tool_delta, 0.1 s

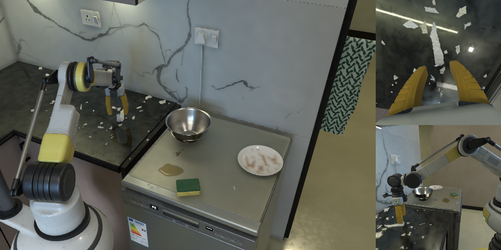R -357 1027 1466, 0 100 1, 100 0 -1, 61. Camera 1070, 0 60 80, 100 0 0

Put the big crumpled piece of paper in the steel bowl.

R500500523500499500460
